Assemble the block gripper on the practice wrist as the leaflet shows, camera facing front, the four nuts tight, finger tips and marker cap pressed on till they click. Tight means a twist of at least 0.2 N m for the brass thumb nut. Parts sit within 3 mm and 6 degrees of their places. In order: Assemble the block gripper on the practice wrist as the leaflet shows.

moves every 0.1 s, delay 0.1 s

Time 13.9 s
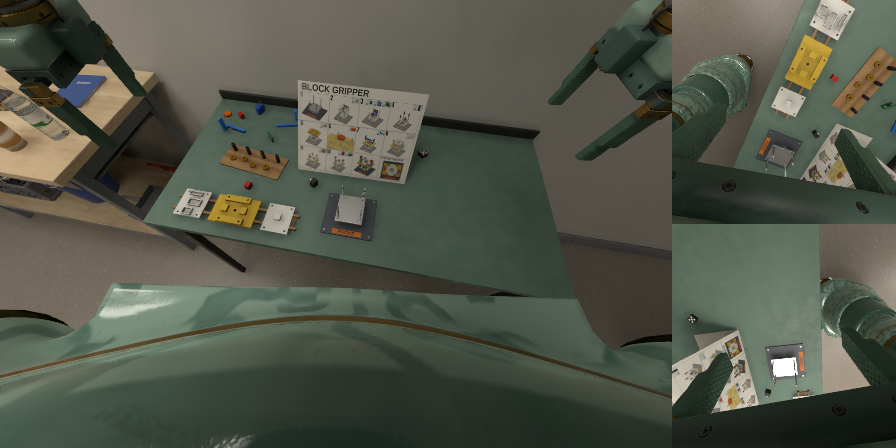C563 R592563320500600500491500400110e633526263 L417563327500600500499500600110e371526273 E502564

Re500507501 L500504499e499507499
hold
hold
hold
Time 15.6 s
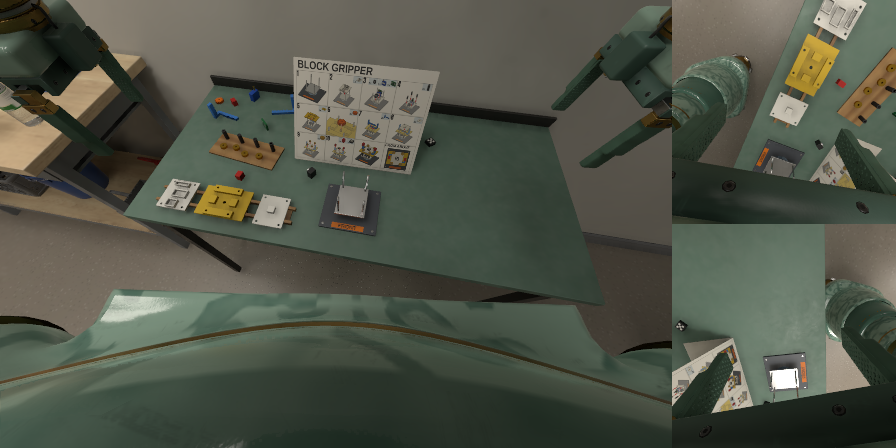C563 R591563317500600500491500400110e633527261 L417563324500600500499500600110e371527270 E502564

R500519499e501520502 L500518499e499519502
R500516499e501517502 L500516500e500518501
R500515500e501516502 L500515500e499516502
R500515500e501516502 L500516500e499516502
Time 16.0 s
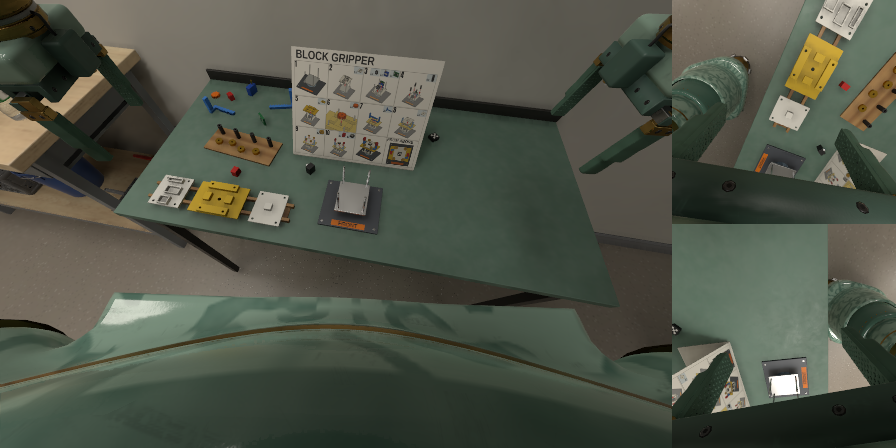C563 R591564315500600500491500400110e634529259 L417564322500600500499500600110e370529269 E502564

R500515500499500500500e501516502 L500515500e499516502
R500516500e501517502 L500516500e499517502
R500517500e501518502 L500517500e499518502
R500518499e501519501 L500518500e499518502
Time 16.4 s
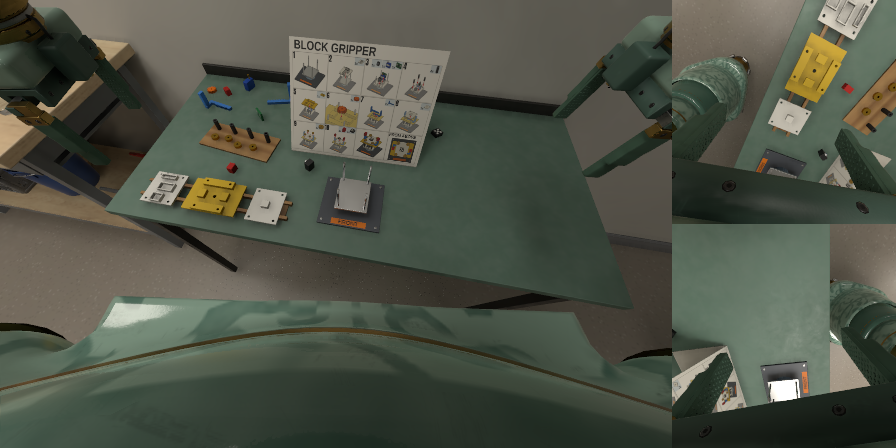C562 R591564313500600499491499400110e634529258 L417564320500600500499500600110e369529268 E502564

R500517499e501517501 L500516499e499517502
R500516500e501517502 L500515499e499517502
R500516500e501518502 L500517499499500500500e499518502
R500516500e501518502 L500517500e499517503
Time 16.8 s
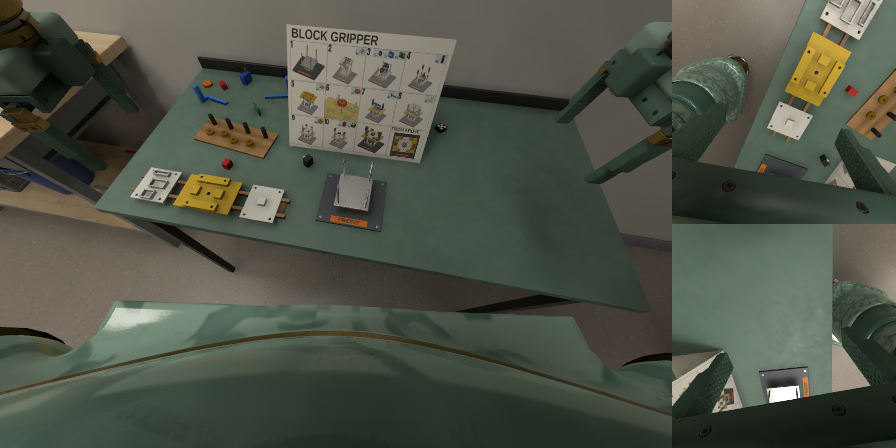C562 R591564311500600499491499400110e635529256 L417564317500600500499500600110e369530266 E502564

R500515500e501517502 L500515500e498517502
R500517499e501518502 L500517500e498519502
R500520499e502521502 L500520499e498522502
R500522500e502524502 L500522499e498524502
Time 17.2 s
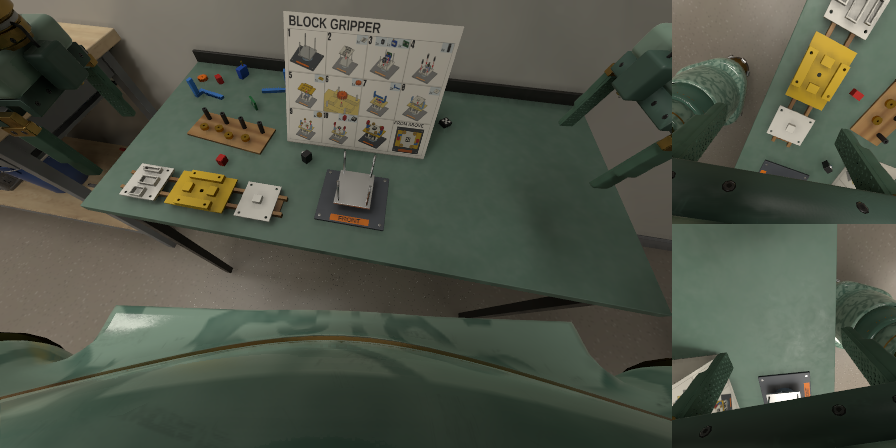C562 R591564308500600499491499400110e635529254 L416564314500600499499501600110e368530264 E502564

R500521500e502524503 L500521500e498524502
R500520499e502523503 L500520500e498523502
R500520499e502523502 L500520499e498523502
R500521499e502523502 L500521499e498523502
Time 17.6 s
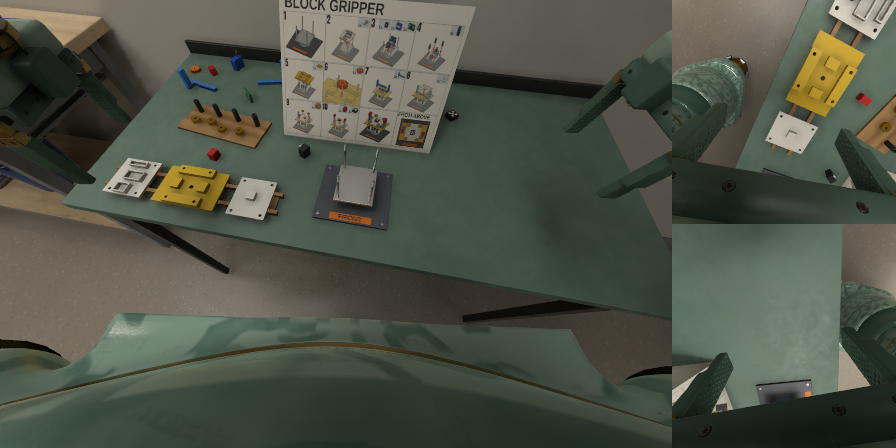C563 R591563304500600499491499400110e636530251 L416563310500600499499501600110e367530261 E502564

R500520499e502522502 L500519499500500500500e498522502
R500516499e502522503 L500516499e498522503
R500511499501500500500e501519504 L500512499e499520503
R500507499e501513502 L500507499e499513502
